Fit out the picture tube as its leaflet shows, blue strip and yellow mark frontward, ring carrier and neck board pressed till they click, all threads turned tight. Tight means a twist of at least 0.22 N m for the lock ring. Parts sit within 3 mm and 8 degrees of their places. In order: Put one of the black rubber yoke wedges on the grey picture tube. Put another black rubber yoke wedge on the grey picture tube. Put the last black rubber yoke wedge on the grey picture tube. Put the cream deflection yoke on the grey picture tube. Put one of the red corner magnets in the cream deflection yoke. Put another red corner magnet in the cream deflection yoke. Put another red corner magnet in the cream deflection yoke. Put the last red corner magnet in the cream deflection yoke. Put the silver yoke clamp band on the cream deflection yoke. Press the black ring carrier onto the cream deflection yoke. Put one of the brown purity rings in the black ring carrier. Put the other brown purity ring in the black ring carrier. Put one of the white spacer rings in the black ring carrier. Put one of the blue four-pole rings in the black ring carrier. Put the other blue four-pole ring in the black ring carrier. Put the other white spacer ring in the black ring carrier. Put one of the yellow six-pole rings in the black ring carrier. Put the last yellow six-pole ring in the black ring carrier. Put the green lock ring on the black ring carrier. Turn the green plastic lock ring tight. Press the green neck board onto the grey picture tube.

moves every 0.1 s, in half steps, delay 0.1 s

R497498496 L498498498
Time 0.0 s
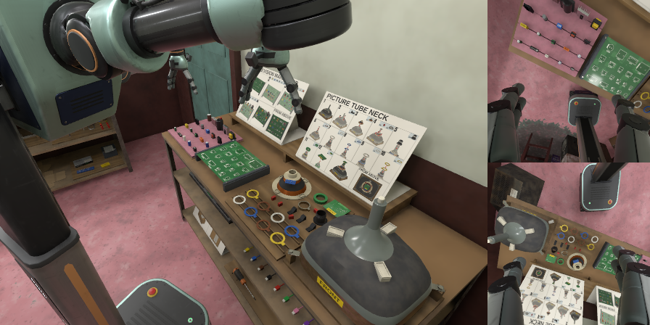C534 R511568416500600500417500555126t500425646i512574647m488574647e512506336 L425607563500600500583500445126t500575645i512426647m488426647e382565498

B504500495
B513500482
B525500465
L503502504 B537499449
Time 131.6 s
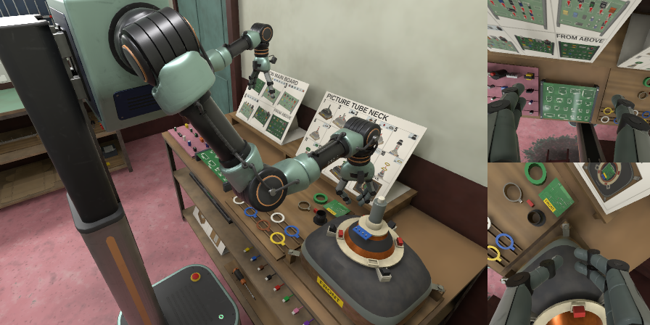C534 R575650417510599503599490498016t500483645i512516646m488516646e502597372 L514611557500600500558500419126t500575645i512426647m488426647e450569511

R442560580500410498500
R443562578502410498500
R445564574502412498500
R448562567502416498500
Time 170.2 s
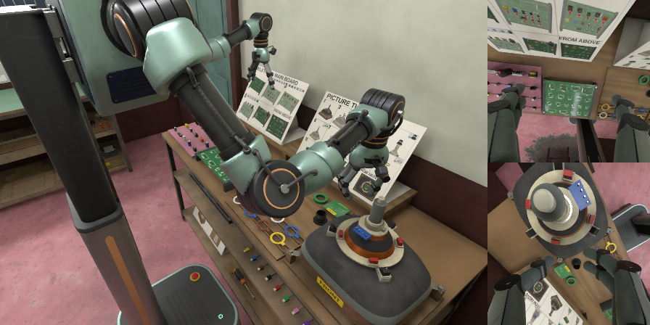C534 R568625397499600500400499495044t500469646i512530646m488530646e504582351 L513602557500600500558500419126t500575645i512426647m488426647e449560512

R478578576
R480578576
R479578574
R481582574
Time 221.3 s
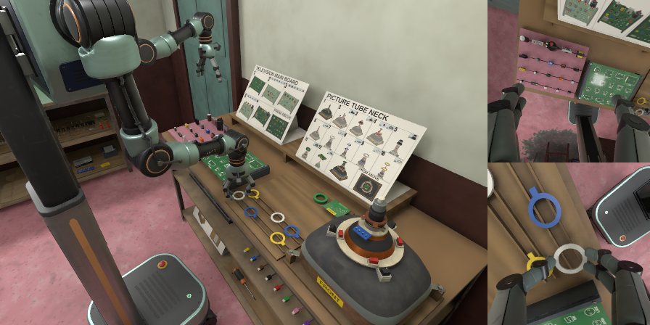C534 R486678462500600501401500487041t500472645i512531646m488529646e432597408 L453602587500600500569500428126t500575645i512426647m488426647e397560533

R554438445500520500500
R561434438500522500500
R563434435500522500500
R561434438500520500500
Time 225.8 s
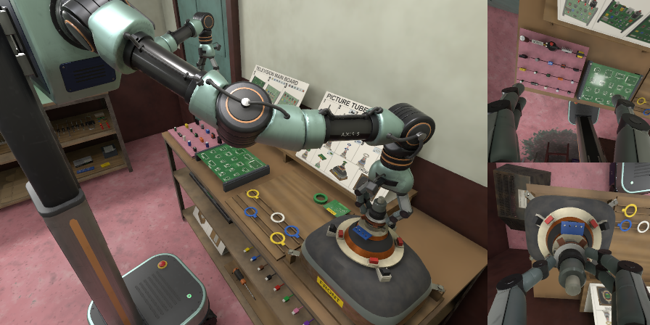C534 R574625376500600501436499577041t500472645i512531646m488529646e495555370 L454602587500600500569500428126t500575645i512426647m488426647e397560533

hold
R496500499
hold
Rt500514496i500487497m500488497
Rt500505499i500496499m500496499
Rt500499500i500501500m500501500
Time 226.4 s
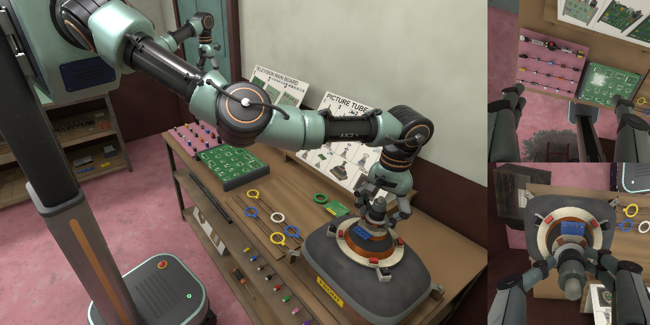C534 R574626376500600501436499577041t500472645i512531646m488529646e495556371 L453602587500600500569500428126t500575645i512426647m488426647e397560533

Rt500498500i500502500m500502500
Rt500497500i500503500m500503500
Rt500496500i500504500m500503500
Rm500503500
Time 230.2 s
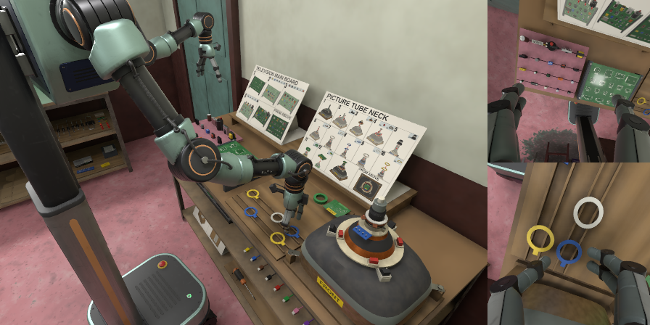C534 R531677421500600500550500586054t500464645i512535646m488535646e466588385 L454602587500600500569500428126t500575645i512426647m488426647e397560533

hold
R500498498
R502498498
hold
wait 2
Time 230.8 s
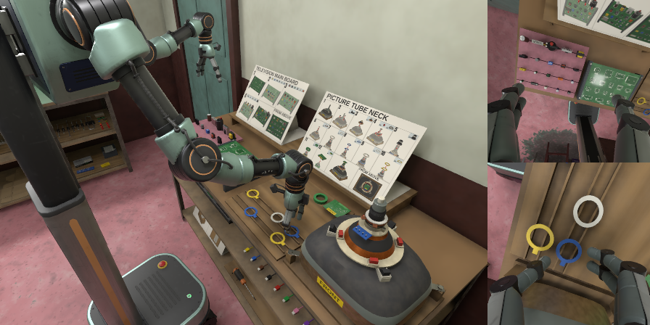C534 R531677421500600500550500586054t500464645i512535646m488535646e466588385 L454602587500600500569500428126t500575645i512426647m488426647e397560533

R498520500
R498540500
R496544501
R498532500
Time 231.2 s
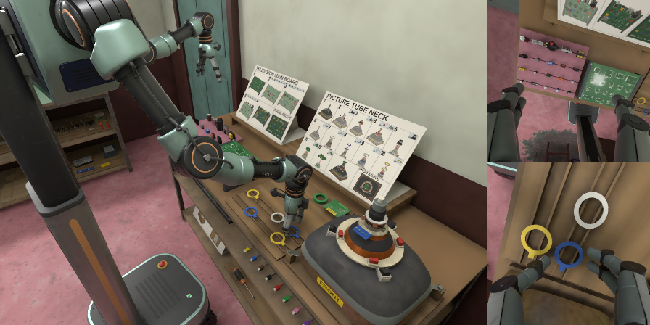C534 R531682421500600500550500586054t500464645i512535646m488535646e467588388 L453602587500600500569500428126t500575645i512426647m488426647e397560533

R496516499
R498502498
hold
Rt500504500i500496500m500496500
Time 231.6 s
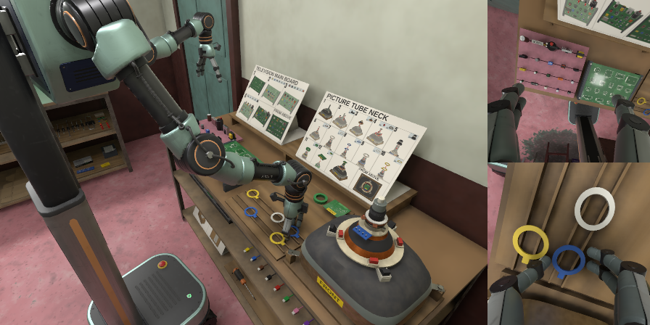C534 R531686421500600500550500586054t500464645i512535646m488535646e468588391 L454602587500600500569500428126t500575645i512426647m488426647e397560533

Rt500505500m500495500
Ri500495500
Rt500505500i500495500m500495500
Rt500505500i500495500m500495500
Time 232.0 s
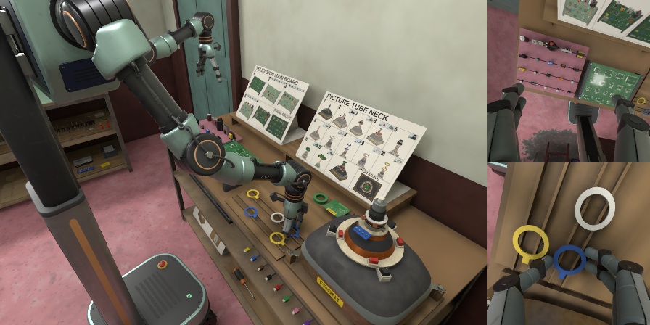C534 R531686421500600500550500586046t500468645i512531646m488531646e468588391 L454602587500600500569500428126t500575645i512426647m488426647e397560533

Rt500499500i500496500m500501500
Rt500507498i500496499m500495499
Rt500515496i500491498m500490498
Rt500521493i500486496m500485496
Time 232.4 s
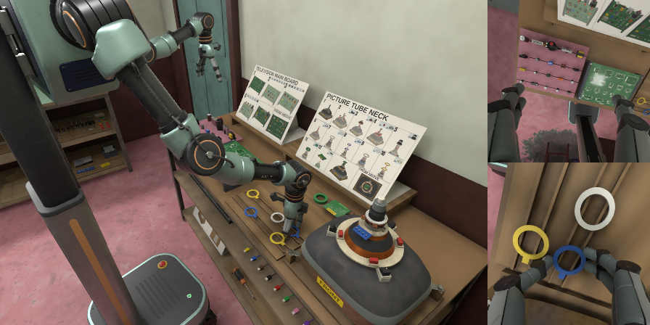C534 R531686421500600500550500586043t500469645i512529646m488530646e468588391 L454602587500600500569500428126t500575645i512426647m488426647e397560533

Rt500519494m500484496
Rt500519494i500485496m500483496
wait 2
Rt500509498i500492499m500491499
Rt500501500i500500501m500500501
Rt500499500i500501500m500502500
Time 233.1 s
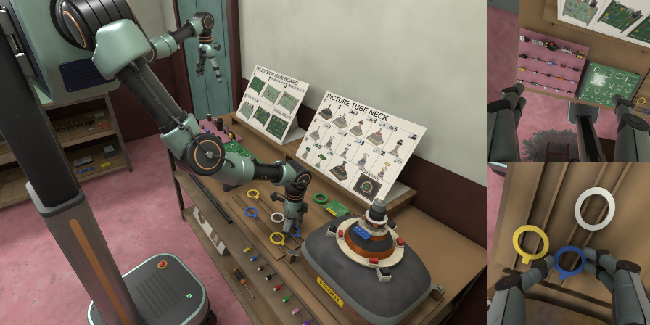C534 R531686421500600500550500586041t500471645i512529646m488530646e468588391 L454602587500600500569500428126t500575645i512426647m488426647e397560533

Rt500498500i500502500m500503500
hold
hold
Rm500501500
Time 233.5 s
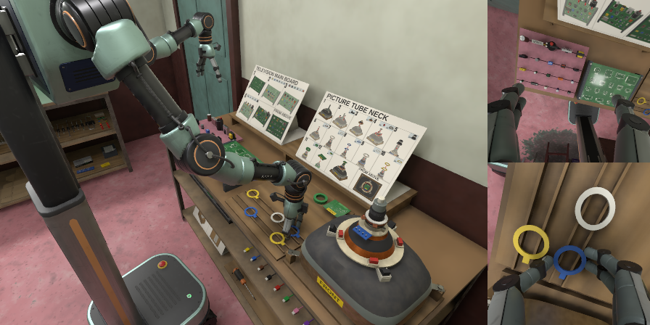C534 R531686421500600500550500586046t500468645i512531647m488532647e468588391 L454602587500600500569500428126t500575645i512426647m488426647e397560533

R498500500
Rt500504501i500495500m500495500
hold
Rt500499500i500495500m500495500
Rt500504499i500497499m500497499
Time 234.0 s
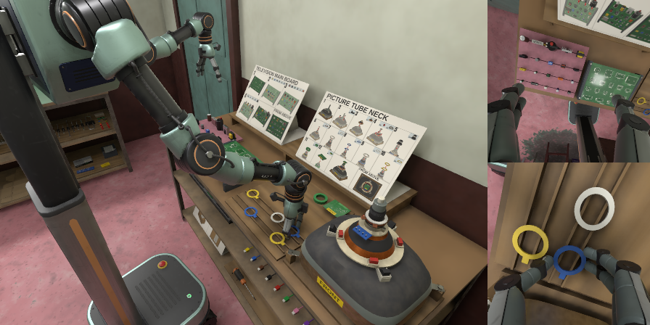C534 R531685421500600500550500586044t500469646i512529647m488531647e468588391 L453602587500600500569500428126t500575645i512426647m488426647e397560533

Rt500513496i500492498m500492498
Rt500521494i500488497m500488497
Rt500521493i500486496m500486496
Rt500520494i500485496m500485496
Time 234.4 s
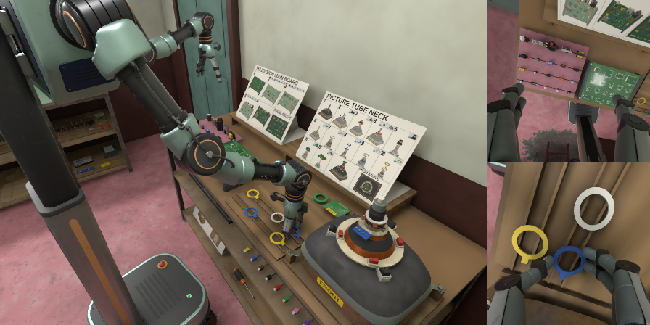C534 R531686421500600500550500586041t500471645i512528646m488530646e468588391 L453602587500600500569500428126t500575645i512426647m488426647e397560533

R498500498m500484496
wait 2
R498486498
R498468498498502500500
R501442496500508500500
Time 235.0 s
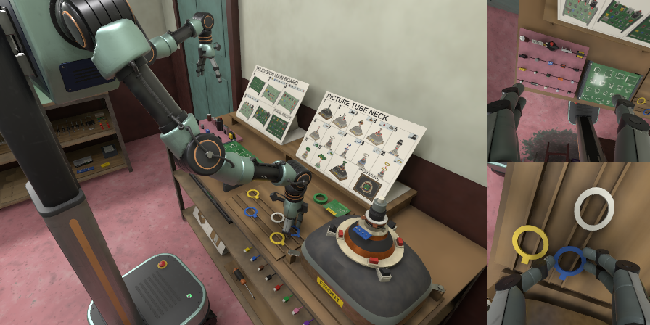C534 R531685421500600501550500586041t500471645i512528646m488530646e468588391 L453602587500600500569500428126t500575645i512426647m488426647e397560533

R507424491500520500500
R517410479500540500500
R527404467500558500500
R534406460500564502500
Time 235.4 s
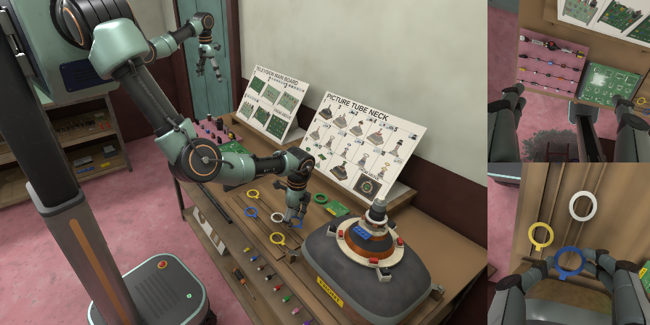C534 R534668418501600500567500574041t500471645i512528646m488530646e469584378 L453602587500600500569500428126t500575645i512426647m488426647e397560533

R538408460500566502500
R538408460500568500500
R538406460500568500500
R536408462502566500500
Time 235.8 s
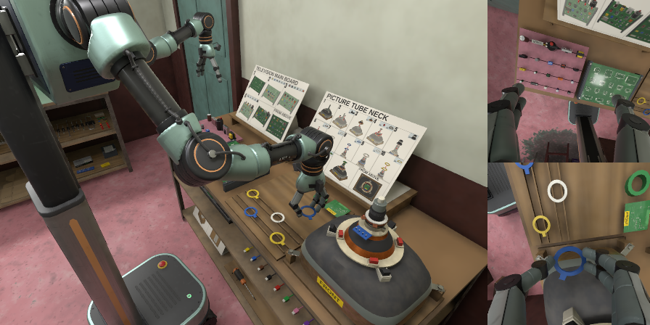C534 R542649409500600500594500534041t500471645i512528646m488530646e476575367 L454602587500600500569500428126t500575645i512426647m488426647e397560533

R536404462502568500500
R534406462500566500500
R536406460500566500500
R538408460500568500500
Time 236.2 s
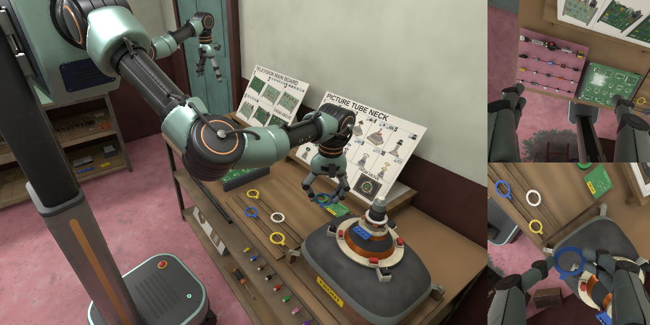C534 R550632402501600500600499492041t500471645i512528646m488530646e482565360 L454602587500600500569500428126t500575645i512426647m488426647e397560533

R540408457500568500500
R543414453500568500500
R546424446500566500500
R553440437500566500500
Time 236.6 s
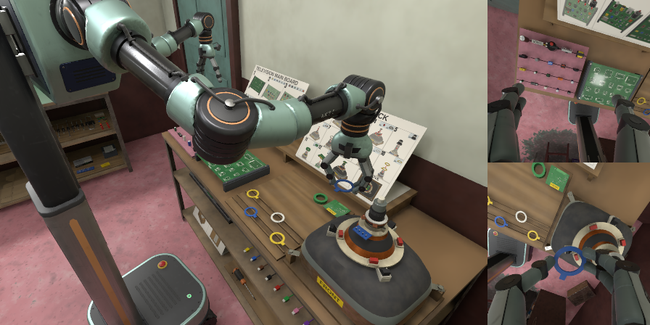C534 R559614393501600500584499446041t500471645i512528646m488530646e488552355 L454602587500600500569500428126t500575645i512426647m488426647e397560533

R556466434500562500500
R551494439500556500500
R537518452500546500500
R518532473498526498500
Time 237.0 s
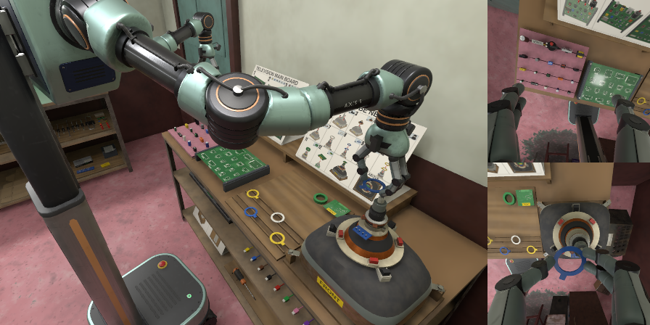C534 R572607379500600501548501412041t500471645i512528646m488530646e494549362 L454602587500600500569500428126t500575645i512426647m488426647e397560533

R503532491498510498500
R496520499498502498500
hold
hold
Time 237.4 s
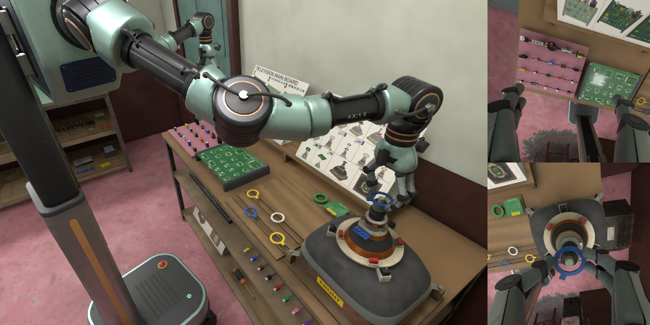C534 R573612377500600500541500409041t500471645i512528646m488530646e494551365 L454602587500600500569500428126t500575645i512426647m488426647e397560533

hold
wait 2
R494496501
R492496501
hold
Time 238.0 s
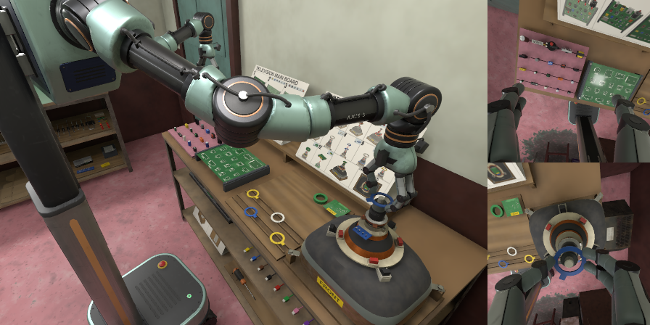C534 R573612377500600500541499409041t500471645i512528646m488530646e494551365 L454602587500600500569500428126t500575645i512426647m488426647e397560533

hold
hold
R498512500
R498528500
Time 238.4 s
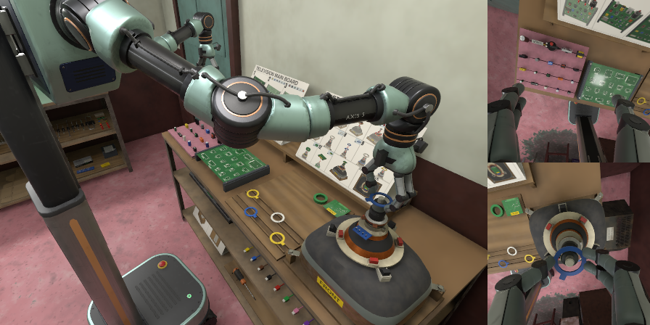C534 R573612377500600499541499409041t500471645i512528646m488530646e494551364 L454602587500600500569500428126t500575645i512426647m488426647e397560533

R496532501
R496528501
R496528499
R496532499
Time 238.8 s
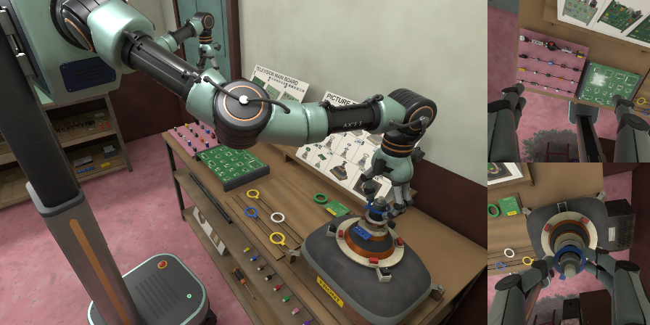C534 R573619377500600500541500409041t500471645i512528646m488530646e494554367 L454602587500600500569500428126t500575645i512426647m488426647e397560533

R496526501
R496518501
R496508501
hold
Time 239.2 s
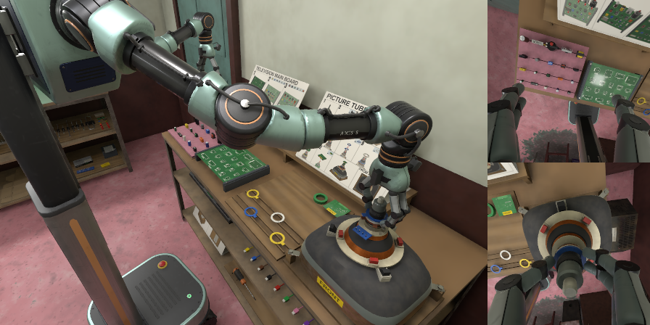C534 R573625377500600500541500409041t500471645i512528646m488530646e494556370 L454602587500600500569500428126t500575645i512426647m488426647e397560533

hold
R496500499500502500500t500514496i500489497m500488497
Rt500505499i500496499m500496499
Rt500499500i500501500m500501500
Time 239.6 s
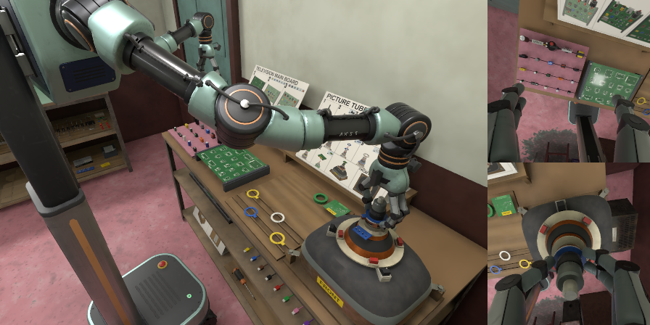C534 R573625377500600499540499409041t500471645i512528646m488530646e494556370 L453602587500600500569500428126t500575645i512426647m488426647e397560533

Rt500498500i500502500m500502500
Rt500497500i500503500m500503500
Rt500497500i500504500m500504500
Rt500497500
